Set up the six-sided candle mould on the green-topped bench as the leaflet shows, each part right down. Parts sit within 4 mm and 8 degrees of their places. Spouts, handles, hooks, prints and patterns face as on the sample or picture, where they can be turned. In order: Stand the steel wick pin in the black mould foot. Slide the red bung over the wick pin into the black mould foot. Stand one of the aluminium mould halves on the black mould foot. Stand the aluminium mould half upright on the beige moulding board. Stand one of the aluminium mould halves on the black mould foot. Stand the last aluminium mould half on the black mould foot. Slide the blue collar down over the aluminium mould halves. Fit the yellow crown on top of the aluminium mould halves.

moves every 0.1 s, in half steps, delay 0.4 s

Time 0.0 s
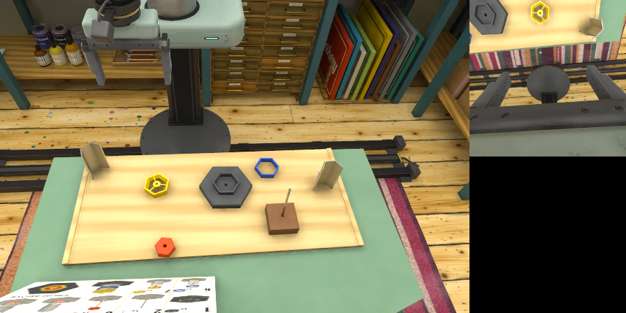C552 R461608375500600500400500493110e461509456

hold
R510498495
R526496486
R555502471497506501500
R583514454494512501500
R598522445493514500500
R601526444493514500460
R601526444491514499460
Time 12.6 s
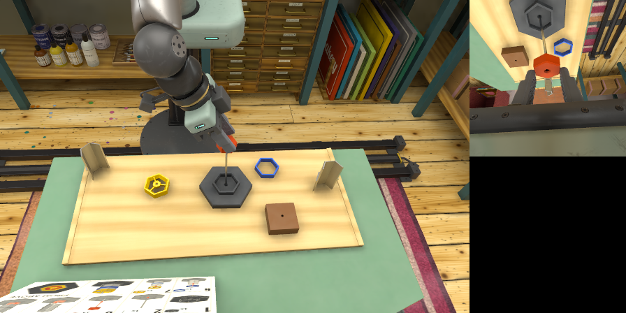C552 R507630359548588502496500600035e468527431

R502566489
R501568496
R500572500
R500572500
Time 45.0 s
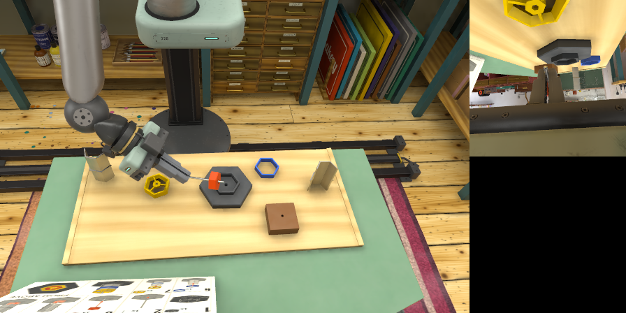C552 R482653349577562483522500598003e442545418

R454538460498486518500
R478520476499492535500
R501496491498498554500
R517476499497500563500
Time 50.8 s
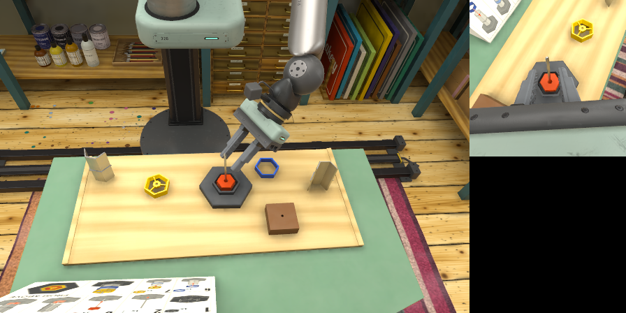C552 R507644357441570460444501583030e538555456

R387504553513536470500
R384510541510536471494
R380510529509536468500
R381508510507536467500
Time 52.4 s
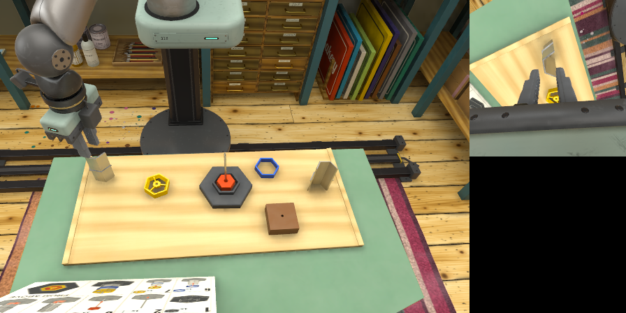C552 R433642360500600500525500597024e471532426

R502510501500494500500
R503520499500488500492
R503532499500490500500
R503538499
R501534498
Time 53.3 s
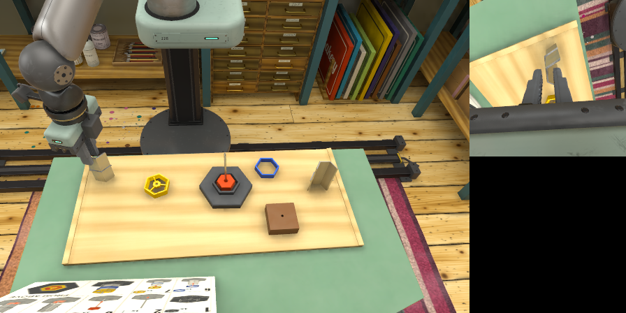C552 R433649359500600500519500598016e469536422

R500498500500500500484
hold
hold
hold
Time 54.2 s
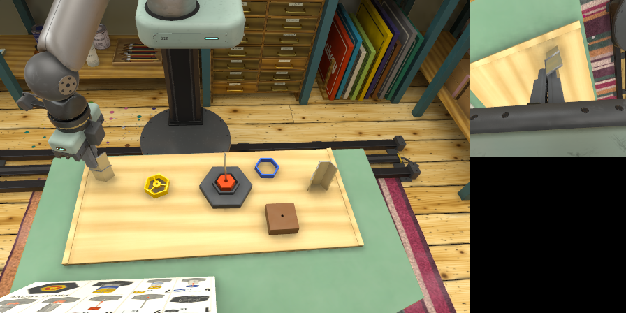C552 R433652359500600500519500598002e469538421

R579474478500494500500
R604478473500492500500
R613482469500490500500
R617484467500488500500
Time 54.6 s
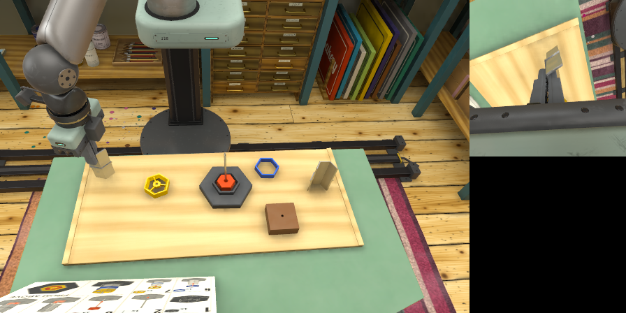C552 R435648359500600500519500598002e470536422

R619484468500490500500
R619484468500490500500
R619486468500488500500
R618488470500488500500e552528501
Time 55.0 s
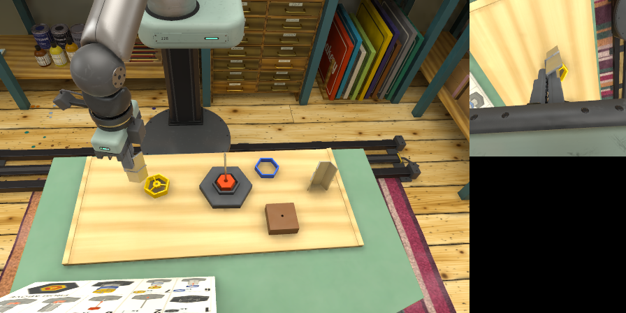C552 R458644352500600500512500599002e480535425

R616492476500488500500
R603504496500490500500
R583514516499492497500
R547514526
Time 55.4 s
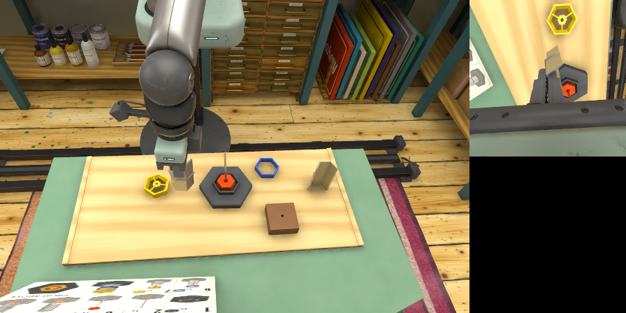C552 R485640345500600500503500600002e491539425

R513510528500498500500
R500504519
hold
hold
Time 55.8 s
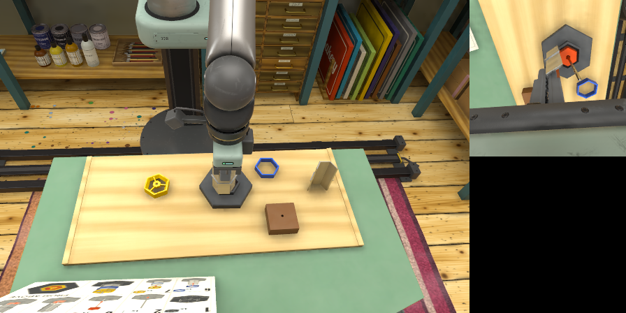C552 R505642346500600500496500600002e501543427

hold
R498504506
R498510513
R501516510
R501520503
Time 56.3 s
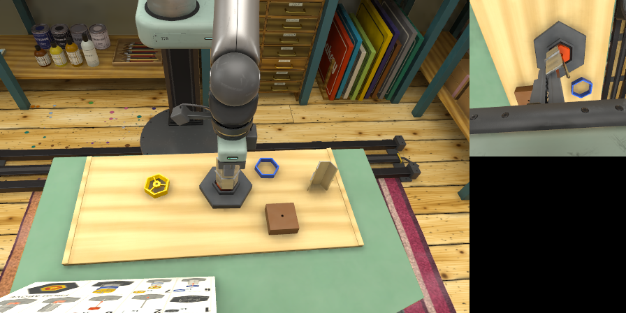C552 R506643349500600500496500600002e502541429

R500522500
R500522500
R500514500
hold
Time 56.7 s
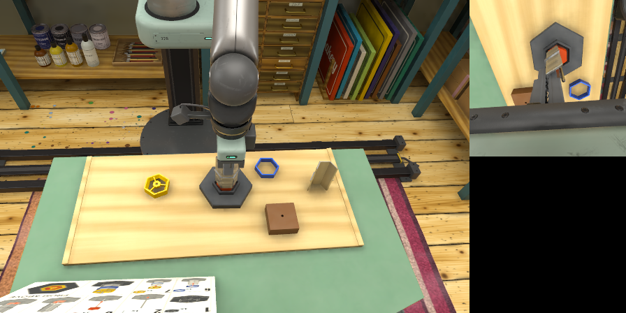C552 R506645351500600500496500600002e502541429

hold
R499502502500500500510
R499502502500500500507
R500502500
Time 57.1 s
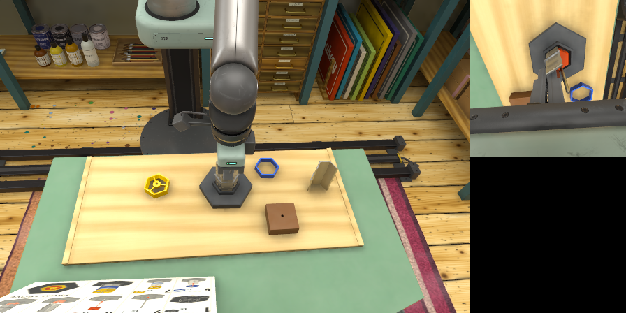C552 R506648351500600500496500600002e503543428

hold
R500488500
R500466500
R500442500
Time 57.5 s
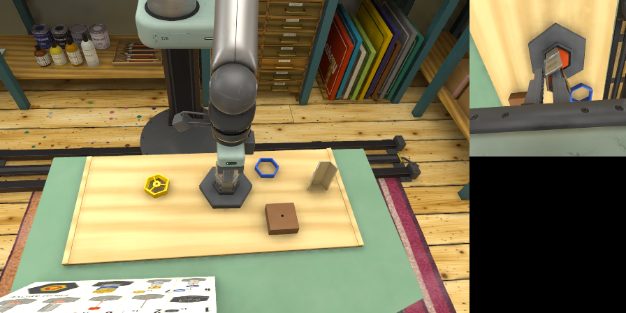C552 R506649351500600500496500600010e503543428

R500428500
R515434503
R545462508
R578490513500500500517
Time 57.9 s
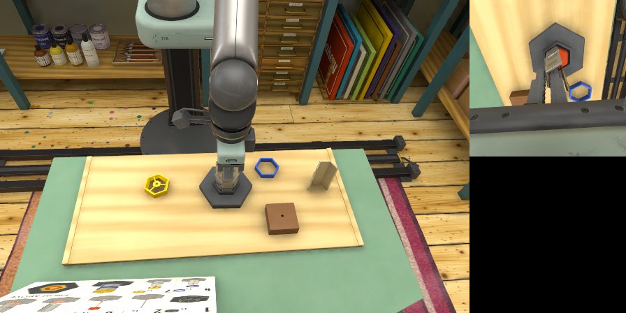C552 R506645351500600500496500600007e502541429

R605508519
R620516521
R624520522
R624520522
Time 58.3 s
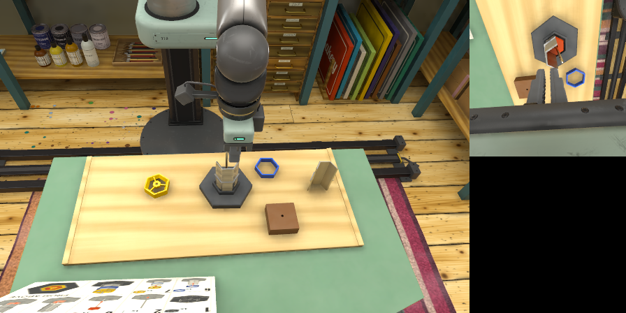C552 R510633352500600500496500600007e503536434

R624524522
R605526519
R571528513
R536520507
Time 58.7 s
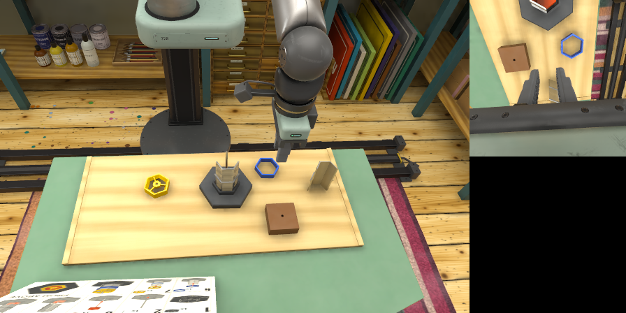C552 R535635356500600500496500600024e513542437

R513510502
hold
hold
hold
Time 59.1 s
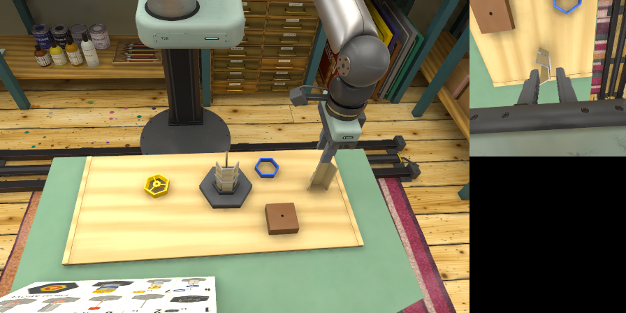C552 R557641361500600500496500600024e522551438

R500510500500500500492
R500522500
R500534500
R502538501
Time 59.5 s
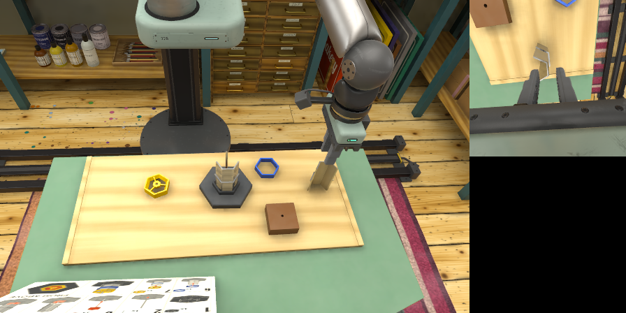C552 R559642361500600500496500600024e523552438

R502534501
R500526500
R500516500
hold
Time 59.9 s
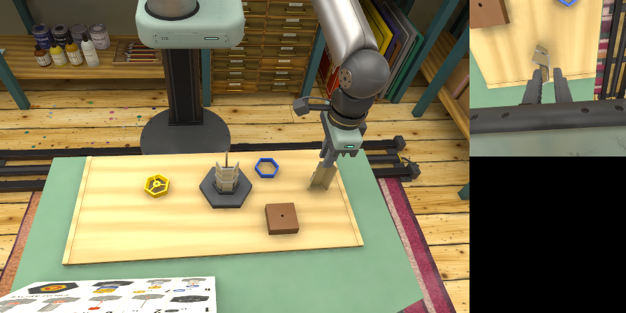C552 R559648361500600500496500600016e524554437

hold
R498498499500500500484
hold
hold
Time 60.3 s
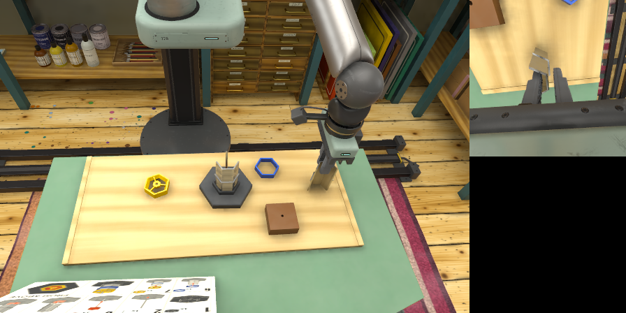C552 R559653361500600500496500600016e525557436

hold
hold
hold
R499478502e503490509
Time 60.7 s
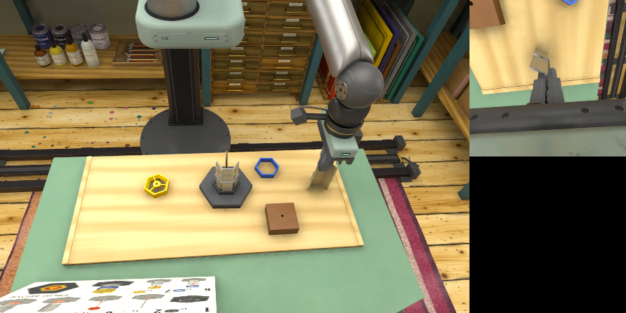C552 R559652361500600500496500600002e524557436

R489456502
R452452511
R409462519
R385476525
R377490527
R373500527
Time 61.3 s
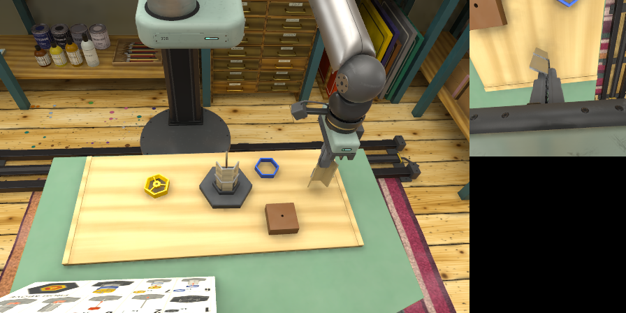C552 R558648361500600500496500600002e524554438

R374500525
R380502512
R392502494
R431500474
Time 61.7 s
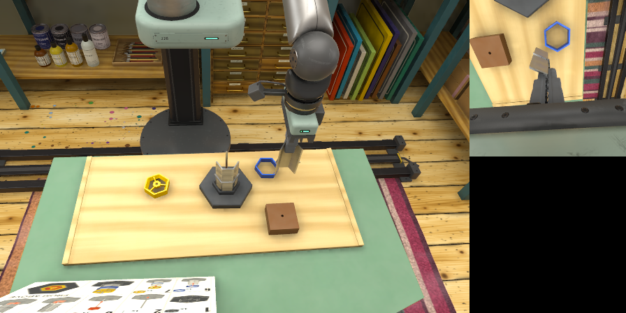C552 R535642366500600500496500600002e515538442

R474500464
R496502473
R499500490
hold
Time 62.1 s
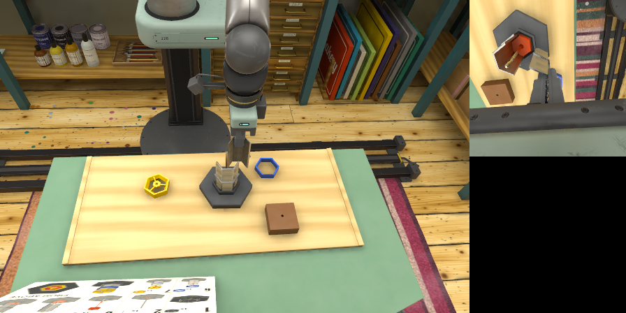C552 R509643368500600500496500600002e504530441

hold
R502504494
R503510488
R502516489
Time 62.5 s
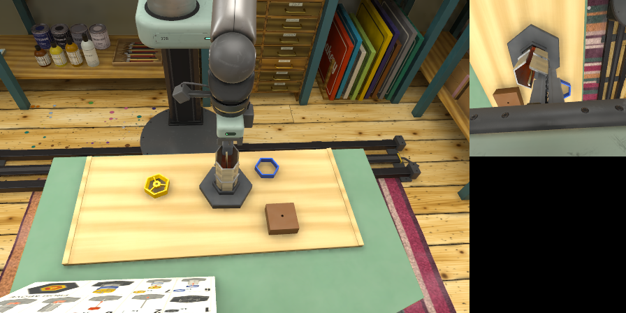C552 R505643363500600500496500600002e502533437

R501520496
R500522500
R500522500
R500512500
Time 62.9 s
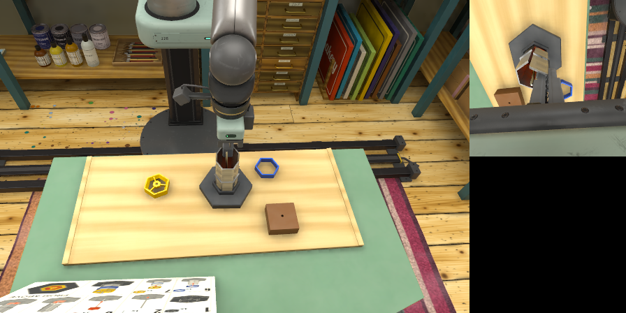C552 R505644362500600500496500600002e502534436

R500504500
hold
hold
R500504500500500500510
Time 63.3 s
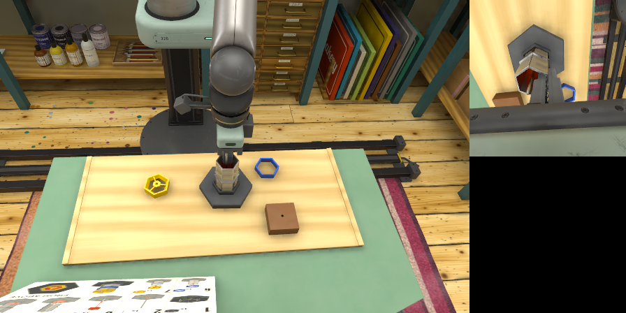C552 R505648361500600500496500600002e503536434

R500504500500500500507
hold
hold
R500488500
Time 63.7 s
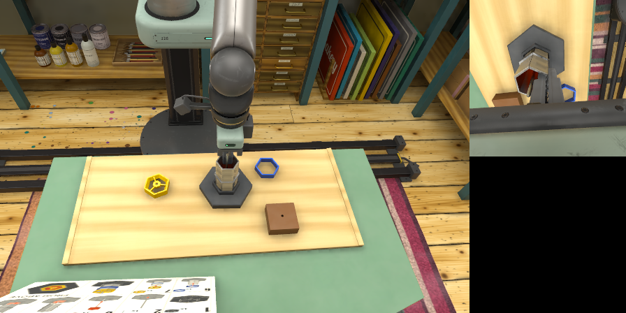C552 R505648361500600500496500600002e503536434

R500472500
R500450500
R501432498
R506430502
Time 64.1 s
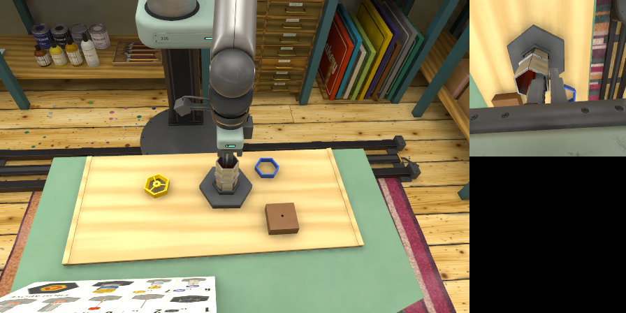C552 R505649361500600500496500600007e503537434

R516442508
R538472515500502500540
R567514525500502500540
R581550529502502501540
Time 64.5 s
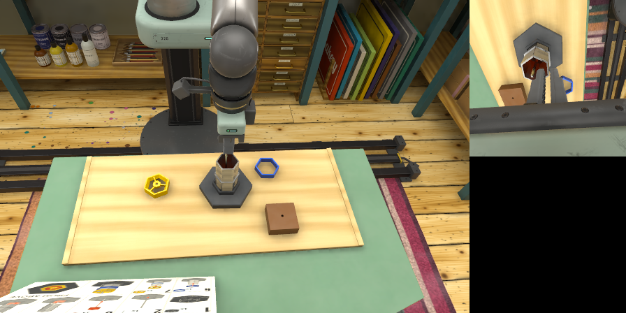C552 R505637361500600500496500600007e502532437

R581572529500502500526
R566586524
R549596520500502500500
R530588513e535550483
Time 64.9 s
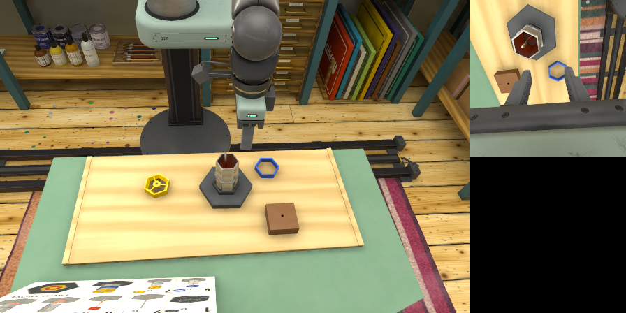C552 R516634365500600500497500600060e504529442

R514566504
R502538501
R498516499
hold
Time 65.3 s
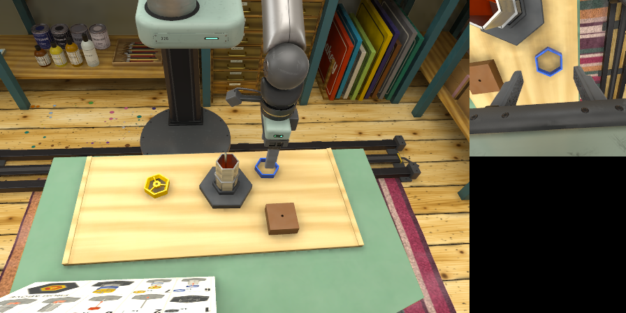C552 R528651370500600500498500600073e514538441

hold
R500512500500500500492
R500526500
R500530500
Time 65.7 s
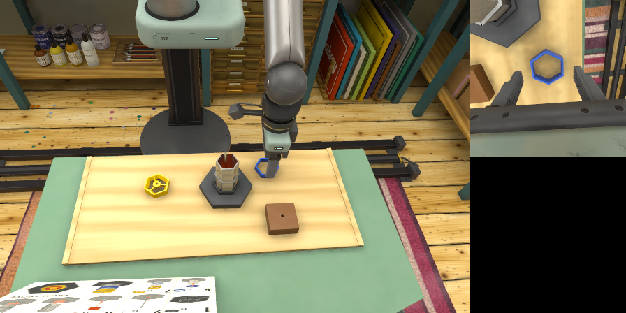C552 R530661370500600500498500600073e517544438

R500526500
R500516500
hold
hold
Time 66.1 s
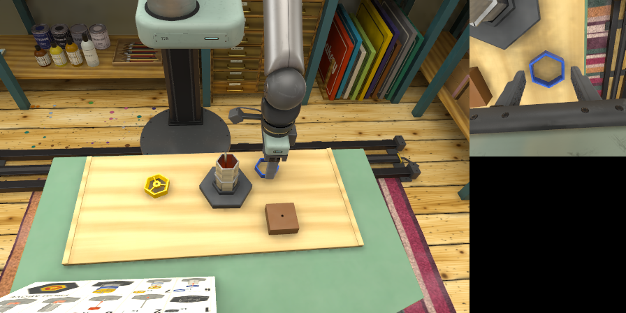C552 R530665370500600500498500600065e517545437

R502500501500500500475
hold
hold
hold
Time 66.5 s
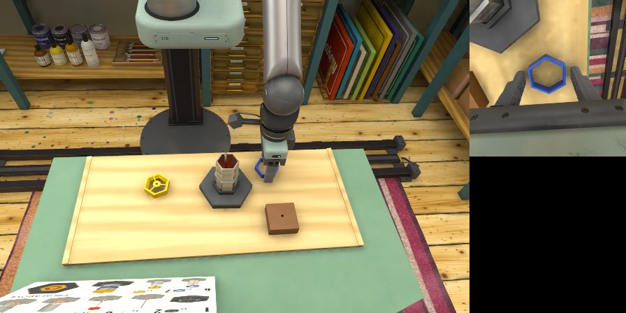C552 R530667370500600500498500600065e518548436

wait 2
R500482500
R498456499
R493424496
R485402490
R472394484500498500500
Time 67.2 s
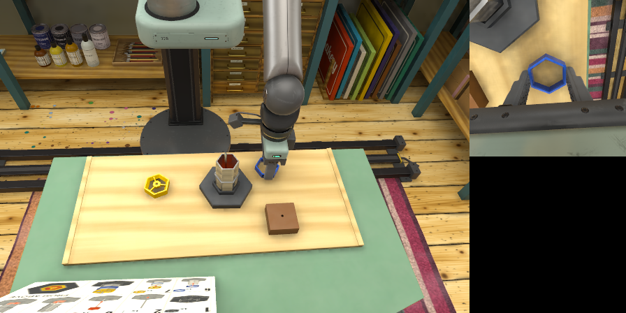C552 R530667371500600500498500600050e518547436

R456400476
R439412465
R428426457502498501500
R424448455
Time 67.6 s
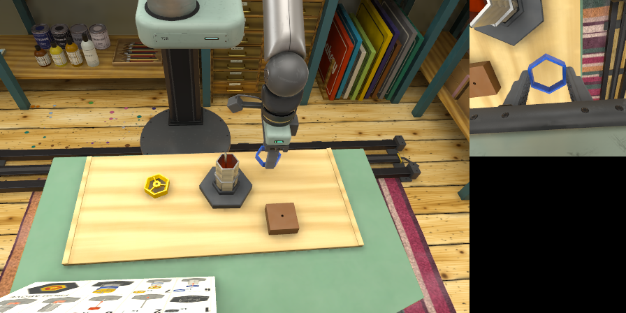C552 R529652369500600500498500600050e515539440

R429472458
R453502474
R479524489
R495522497
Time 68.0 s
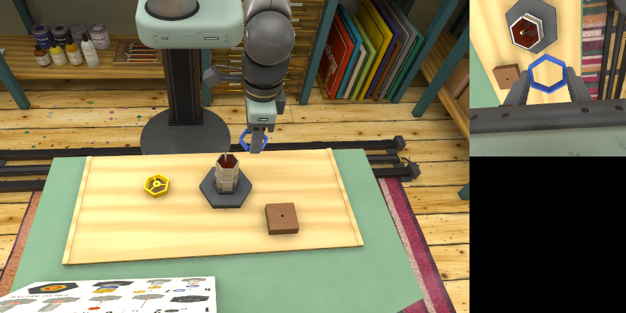C552 R518634364500600500497500600050e506531441

hold
hold
hold
R500518500
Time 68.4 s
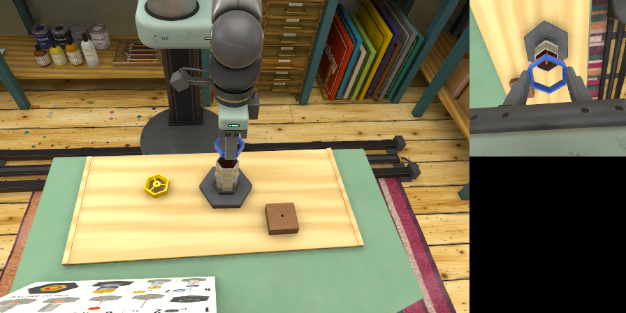C552 R506631356500600500497499600050e501532437

R500534500
R500542500
R500538500
R500536500
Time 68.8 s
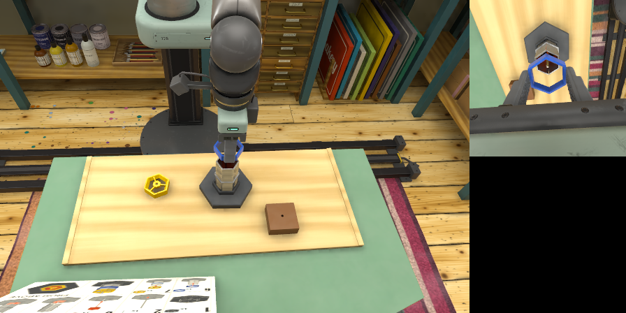C552 R506633356500600500497500600050e501533436

R500536500
R500544500
R500558500
R500552500
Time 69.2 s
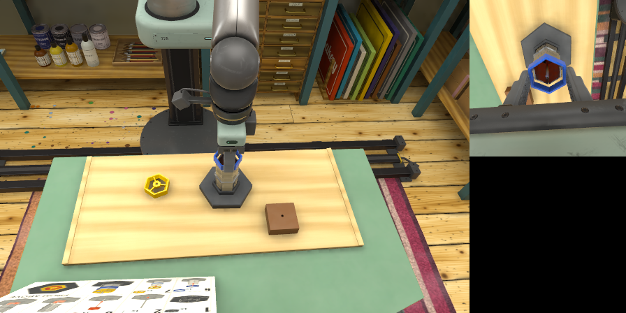C552 R505642356500600500496500600050e502536434

R501538503
R501520503
hold
R500516500
